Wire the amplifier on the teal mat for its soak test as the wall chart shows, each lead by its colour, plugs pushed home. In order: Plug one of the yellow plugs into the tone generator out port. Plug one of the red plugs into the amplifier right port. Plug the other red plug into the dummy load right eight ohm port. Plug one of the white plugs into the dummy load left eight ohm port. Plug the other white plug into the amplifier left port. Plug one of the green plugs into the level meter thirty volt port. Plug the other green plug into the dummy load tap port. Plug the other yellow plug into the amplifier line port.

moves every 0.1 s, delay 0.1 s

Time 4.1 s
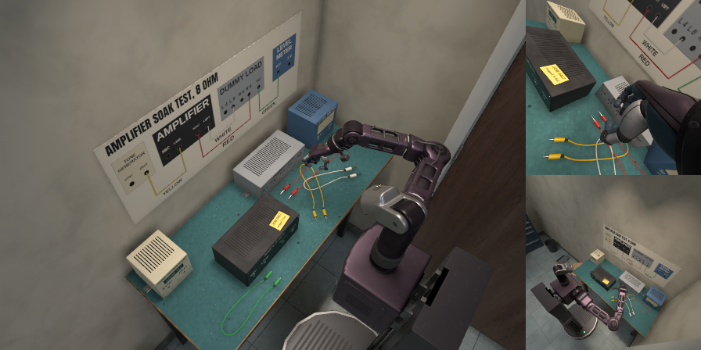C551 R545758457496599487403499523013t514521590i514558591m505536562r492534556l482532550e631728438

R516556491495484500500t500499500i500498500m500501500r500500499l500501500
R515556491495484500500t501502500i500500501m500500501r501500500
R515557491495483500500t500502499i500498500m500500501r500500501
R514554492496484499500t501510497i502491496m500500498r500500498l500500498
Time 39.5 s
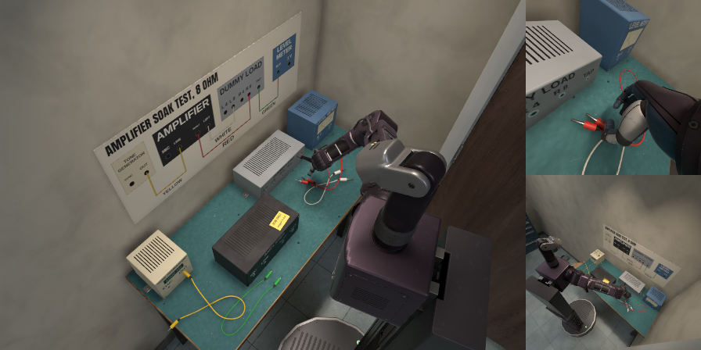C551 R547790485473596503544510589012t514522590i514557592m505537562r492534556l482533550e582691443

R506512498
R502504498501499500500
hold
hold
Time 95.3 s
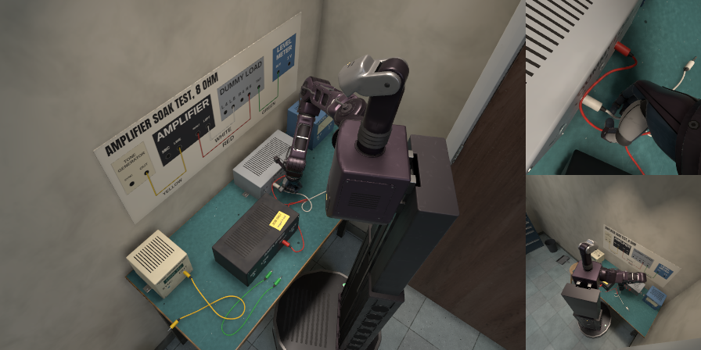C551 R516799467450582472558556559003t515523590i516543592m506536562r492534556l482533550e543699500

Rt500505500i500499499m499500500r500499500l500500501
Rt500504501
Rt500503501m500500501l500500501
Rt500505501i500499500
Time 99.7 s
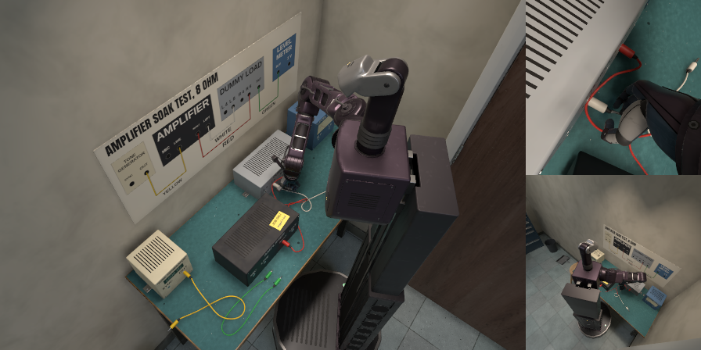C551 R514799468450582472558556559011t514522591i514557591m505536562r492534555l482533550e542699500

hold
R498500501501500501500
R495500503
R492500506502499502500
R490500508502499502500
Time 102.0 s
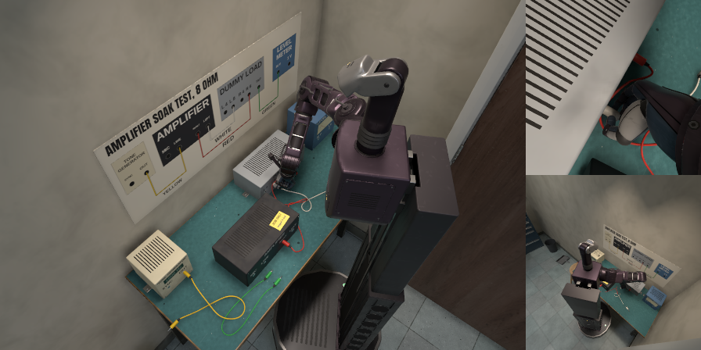C551 R510800472447581474555556562002t515528589i516549591m505536559r492534553l483533548e541698499

Rt502515492m500500497r500500498l500500498
Ri503484490r500500498l500500498
hold
Rm500500498r500500498l500501498
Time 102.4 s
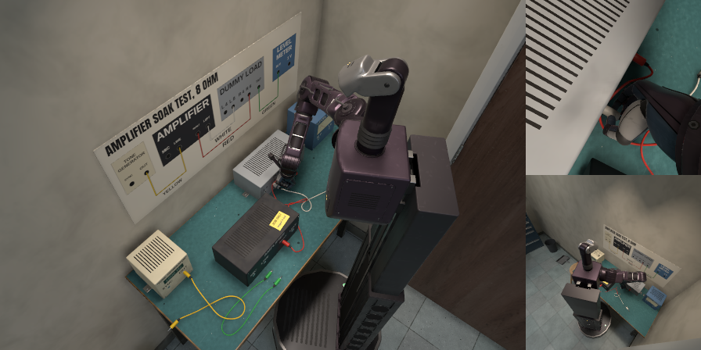C551 R510800472447581474555556562002t514528590i515549591m505536556r492533550l483533545e541698500

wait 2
R502499497m500501499r500501499l500501499
R504499496
R506500494
R508500492
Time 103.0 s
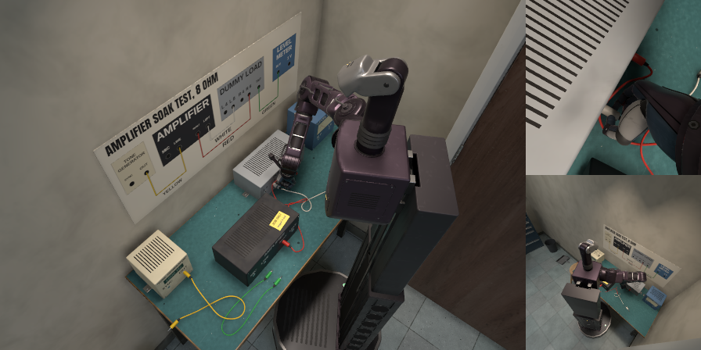C551 R510800472447581474555556562002t515528590i515549591m505537553r492534548l482534543e542698500

R513500489m500501499r499501499l500501499
R517499485
R520499483
R518499485
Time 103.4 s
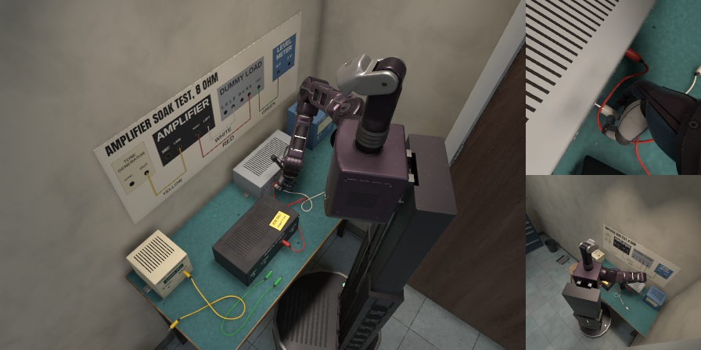C551 R514800468447581474555556562003t515528590i515549591m505538553r491535547l482535543e543700499

R516500487
R513500489
R508500492
R503500496
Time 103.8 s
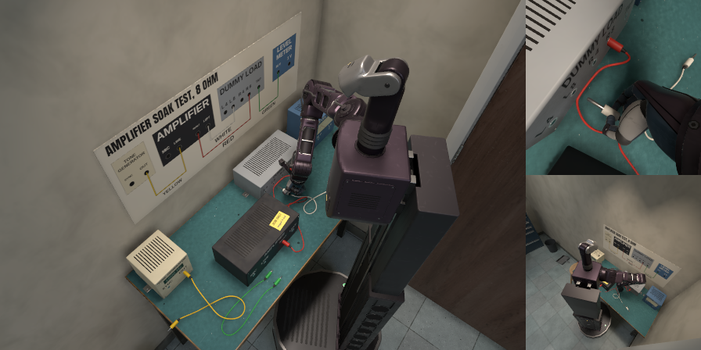C551 R520799464447581474555556562003t515528590i515549591m505538552r491535547l482535542e545702499

hold
hold
hold
R497500501
R495500503500499500500
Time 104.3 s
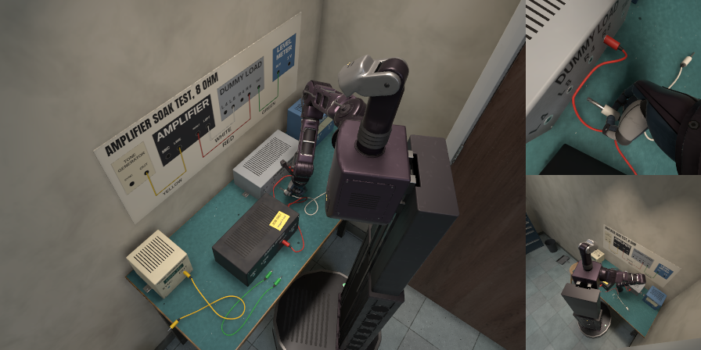C551 R521800463447581474555556562003t515528590i515549591m505538552r491535547l482535542e544702499

R491499505
R490499507
R490499507500500499500
R492500505
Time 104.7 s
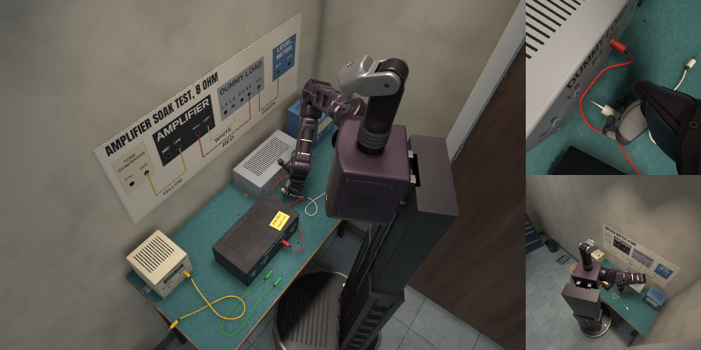C551 R517799466447581474555556562003t515528590i515549591m505538552r491535547l482535542e543700499

R494500504
R494500504
R494499504
R494499504
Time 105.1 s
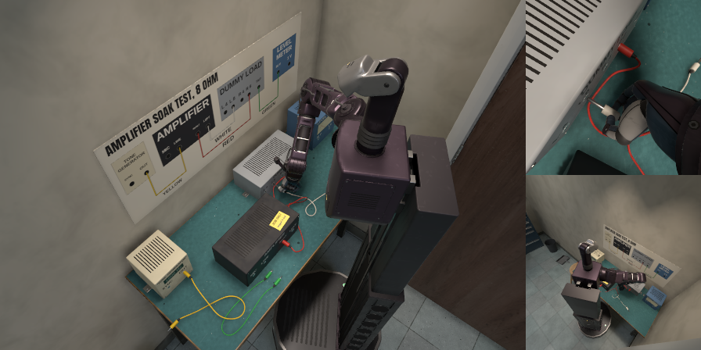C551 R515800468448581474555556562003t515528590i515549591m505538552r491535547l482535542e543700499

hold
hold
hold
R497500501t501517490i504483489r500501500
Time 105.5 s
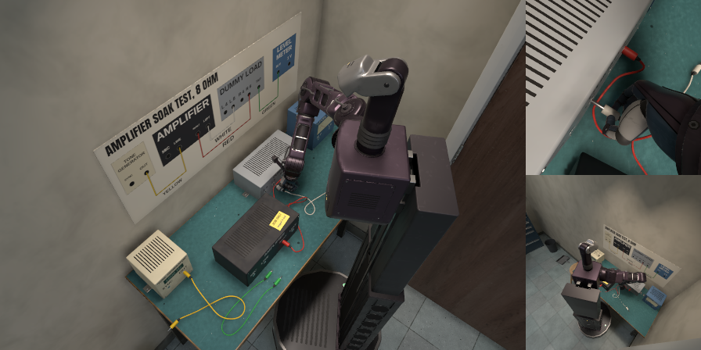C551 R513799469448581473555556562003t515528590i515549591m505538552r491535547l482535542e542699499

R494500504t501519488i504482487
R492500505
R492499505
R490499506t503518489
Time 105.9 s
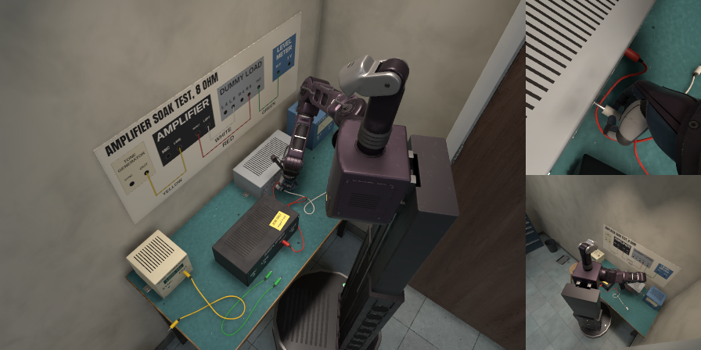C551 R512800470448581473555556562002t514528589i515549591m505538552r491536547l482535542e542699499

R490499505
R489499506i504481486
R487499507500499501500
R485499508
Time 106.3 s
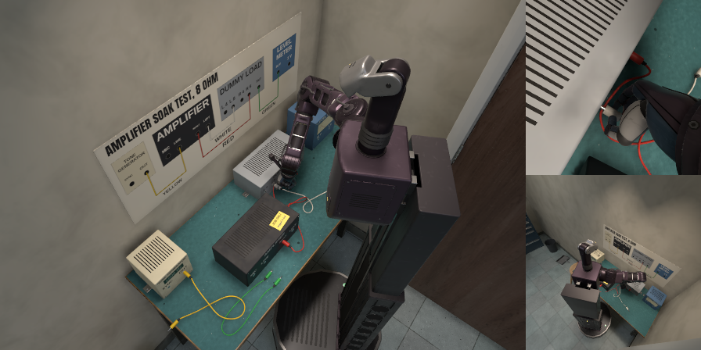C551 R511799472448581473556555562002t513529589i515550592m505538552r491536547l482535542e541698499

R486500508
R489499506
hold
R490499504
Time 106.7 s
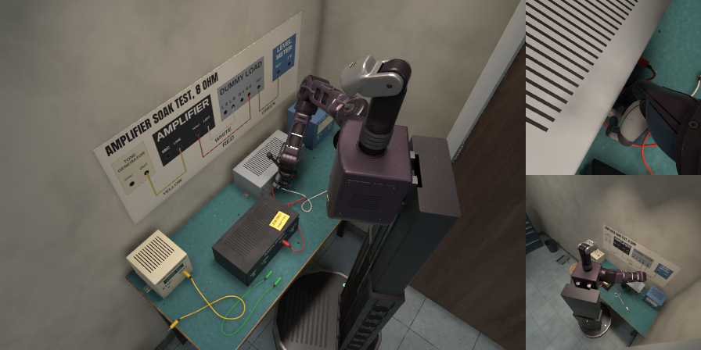C551 R509799473448581473555556562002t511529589i515550592m505538552r491536547l482535542e541698500

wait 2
R489499505
R488499505
Rt507520489i505479486
hold
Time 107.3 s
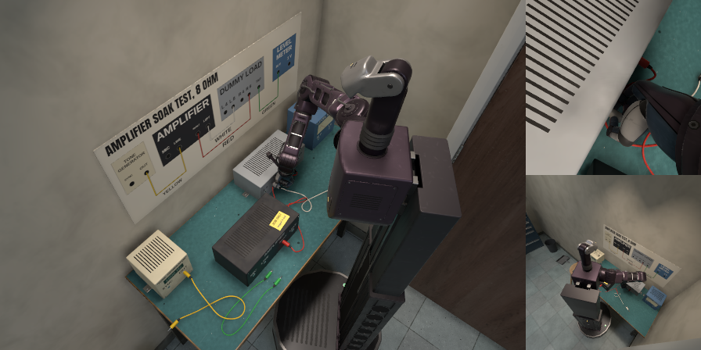C551 R508799473448581473555556562002t510529589i515550592m505538552r491536547l482535542e540697500

hold
R491500503t507517490i504481487m500499501l500500501
R494500501t506508497i502490494m500499504r500500502l501499503
R496500499t505497502i500502499m500500506r500497505l501498506
R497499498t504493503i499506500m500499509r500499504l501497505
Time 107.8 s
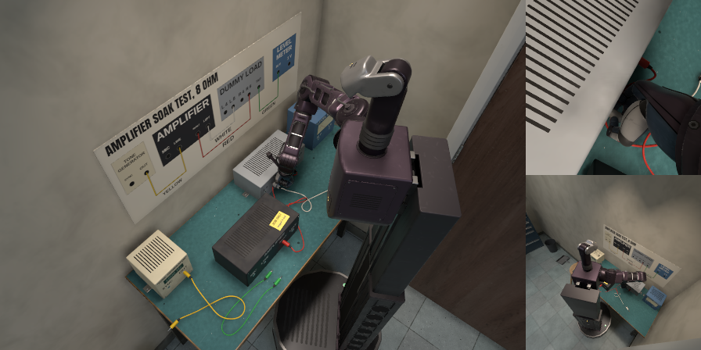C551 R508799473448581473555556562002t510529589i515550592m505537555r491536548l482535544e541698500

R498500498t504492503i499507500m500499506l500499504
Rt502494500i499506500r500500502l500500503
Rt501498499m500500502l500500501
R501499497t500501499r500500502l500500501
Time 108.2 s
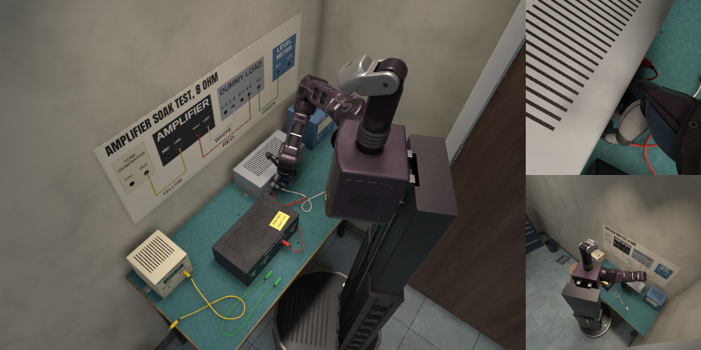C551 R507799473448581473554556562013t515521591i514557592m505536561r491534553l482533549e541698500

R504500495r500500502
R508500492i500498500m500501501
R514501488
R517501485r500500501
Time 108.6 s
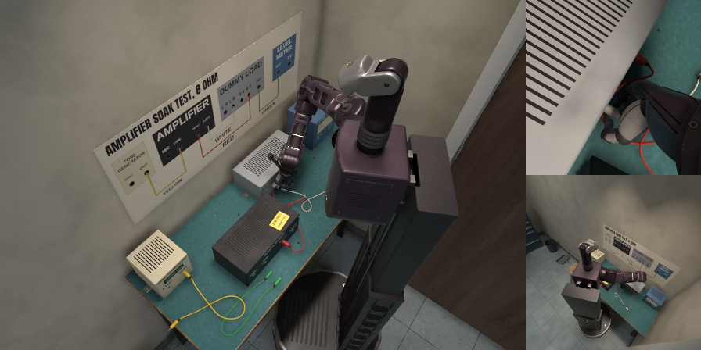C551 R510799471448581473554556562012t515523591i514558592m505537563r491534555l482533550e541698500

R516501486
R512500489
R506500494
hold
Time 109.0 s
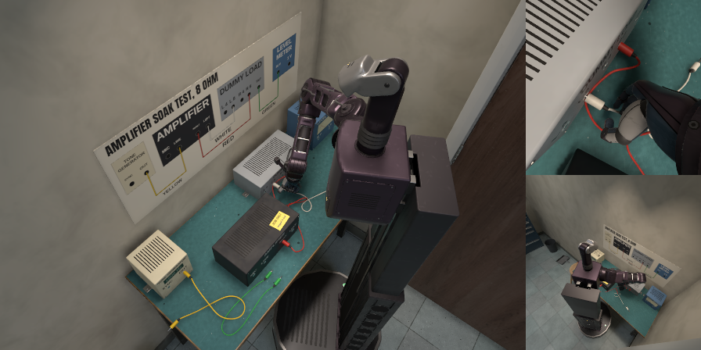C551 R516800467448581473554556563011t515523591i514557592m505537563r492534555l482533550e543700499

R500500499
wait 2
Rt500504500i501495500
hold
Ri501495500
Ri501495500
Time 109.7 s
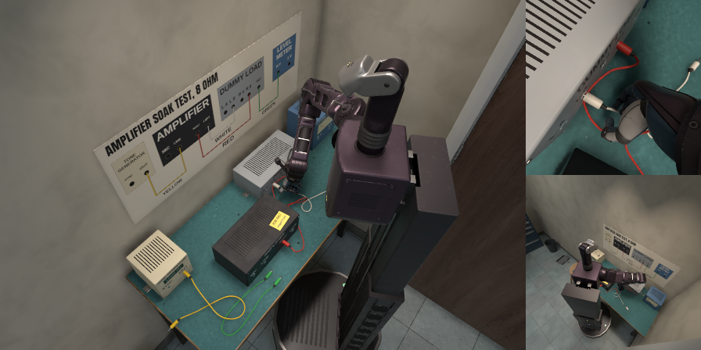C551 R516800466448581473554556562007t515525591i515553592m505537563r492534555l482533550e543700499

Rt499502500i500495500
Rt499497500i500495500
Ri500495500
Ri501495500
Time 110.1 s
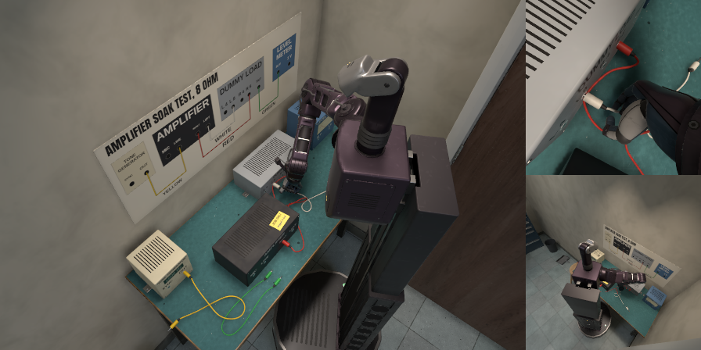C551 R516800467448581473554556562003t514526591i515548592m505537563r492534555l482533550e543700499

Ri501495499
Ri501495499
Ri500495499
Ri500495499
Rt501504499i501497498m500500499
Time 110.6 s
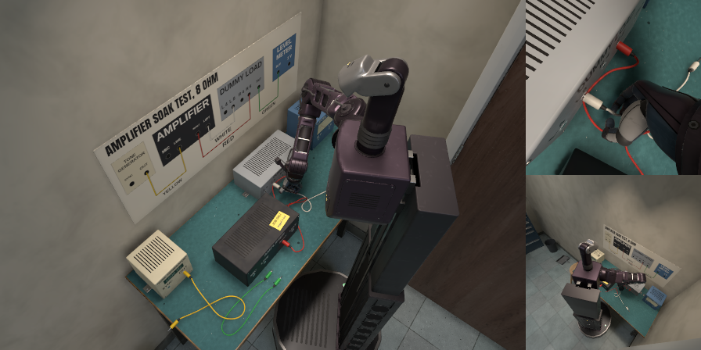C551 R516800467448581473554556562003t514524591i516542592m505537563r492534555l482533550e543700499

Rt501512495i502491493m500500497r500500498l501500499
Rt501505500i501497498m500499500r500499500l501500500
Rt500504501i500499500
Rt501505498i501494496m500500501
Rt502514492i503486489m500500498r500500498l500500498
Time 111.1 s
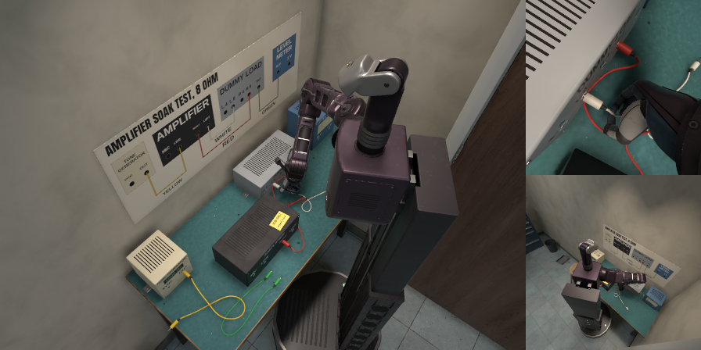C551 R516800467448581473554556562000t514529591i517541592m505536562r492533555l483533550e543700499

R498499500t503520486i505480482
R495499503m500500497
R492499505t503519489i505482485m500500497r500500498l501500498
R491499506t502518490r500500498
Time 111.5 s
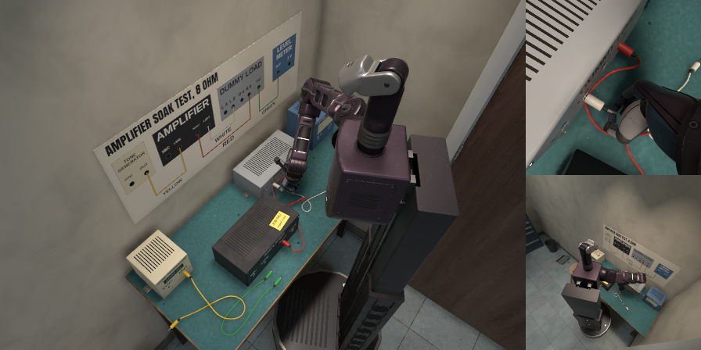C551 R515800467448581473555556562000t515532588i517539589m505537559r492533553l482533548e543700499

R489499507m500500497r500500498l501500498
R487500508t503517489r500500498l500500498
R484500510i504483485m500500497r500500498
R482500512r500500498l500500498
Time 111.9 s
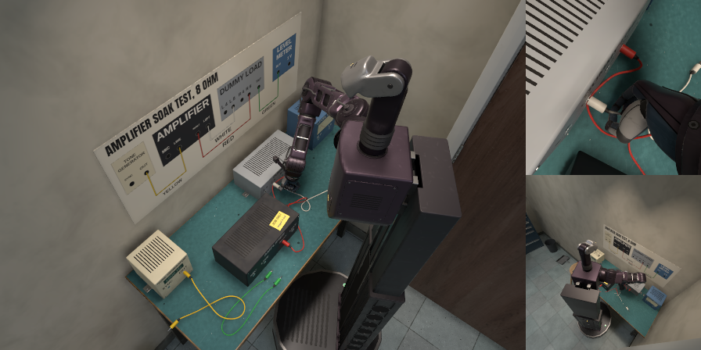C551 R514800468448581472555556562000t514534588i517539590m505537556r492533551l483533545e543699499

R481500513m500500498r500501498l500501498
Rm500501498
hold
Rr500501499l500501499
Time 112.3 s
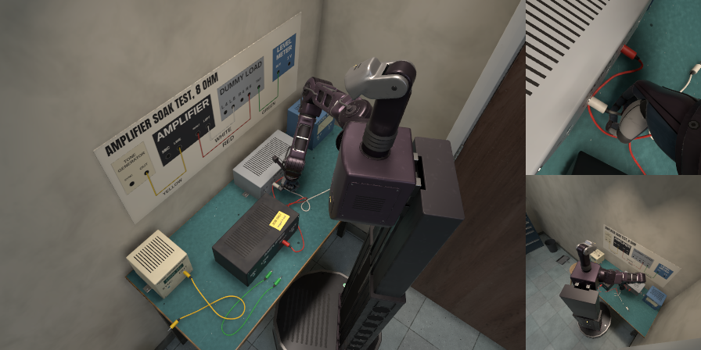C551 R514800468448581472555556562000t514534589i517539590m505538553r492534548l482534543e542699499

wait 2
R487500509t504515490i504485486l500500501
R491500505t502505497i501496495m500499503r500500503
R495500501t501493501i499511500m500499507r499501505l500499504
R499500499t501488503i498517501m500499508r500499506l501498506
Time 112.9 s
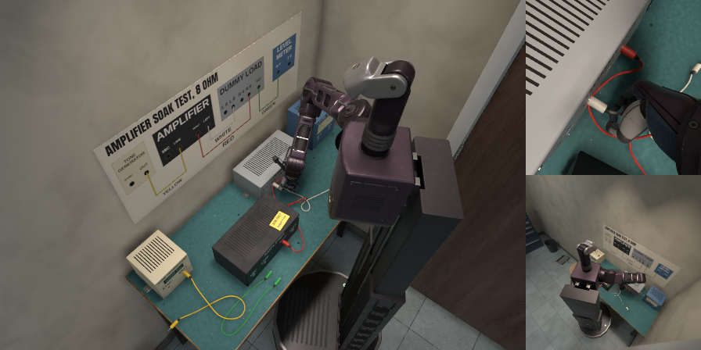C551 R514800468448581473555556562000t514534588i517540590m505538554r492535548l482535543e542699499

R499500499t501486504i497517502m500500507l500499505
Rt500492502i497515503r500500502
Ri497514503m499500503r500500502l500500502
Ri497514503
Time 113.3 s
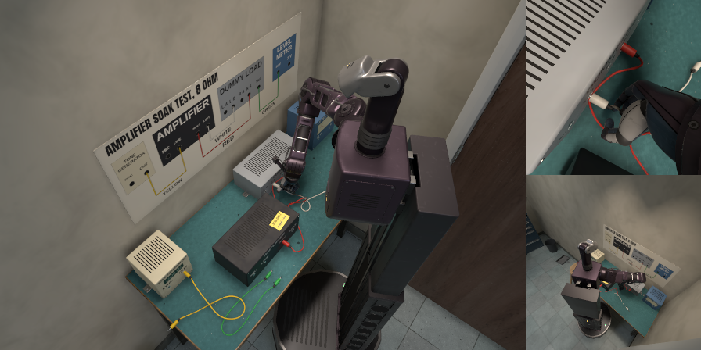C551 R514799467447581473554556562009t514522591i515551589m506537562r492534554l482533549e542700499

R501502503t500501499i497514503
Ri497514504
hold
Ri497514505
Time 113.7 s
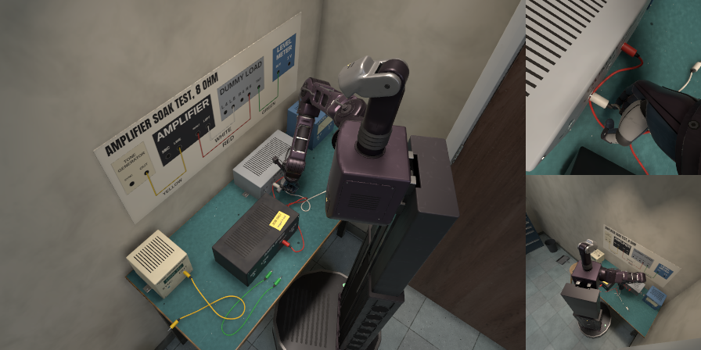C551 R514799467448581473554556562010t514523590i515554589m505537564r492534556l482533550e542700499

Rm500500499
Rt500505500i499501504
Ri500499502
Ri500498502
Ri500500502
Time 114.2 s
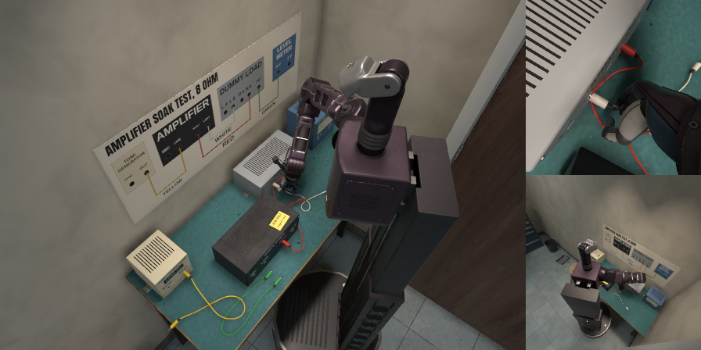C551 R514799467448581473554556563005t514526590i515550590m505536563r492534556l482533550e543700499

Rt500502500
Rt500499499i499501501
Rt501506496i501495498m500500498r500500498l500500498
Rt501502499i500499501m500500499r500500499l500500499
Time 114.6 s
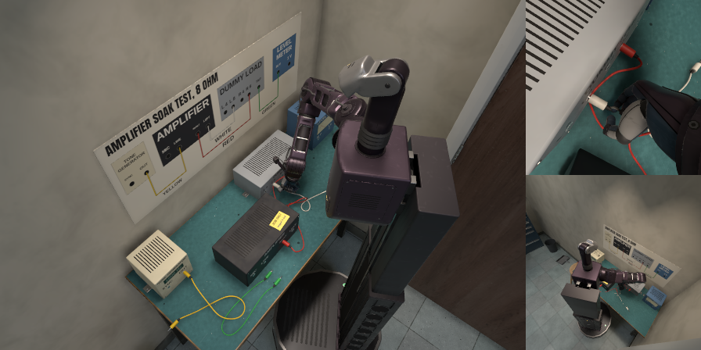C551 R514799467448581473554556562001t514528590i516547589m505536563r492534556l482533550e543700499

Rt501507498i501496499m500500498r500500498l500500498
Rt500498502i499506503m500500502r500500501l500500501
R498501500i498507503
R498503500t499496502i498508504
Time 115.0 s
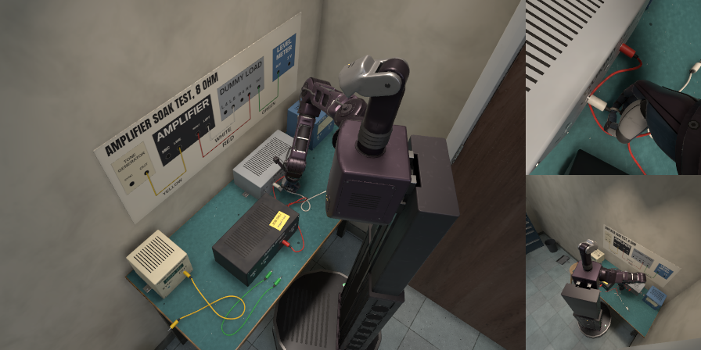C551 R515799468448581473554556562000t515533588i516545589m505536561r492534554l482533549e543700499

R498504500i498507503
R498505499i498507504
hold
R498504500i498508505m500501500
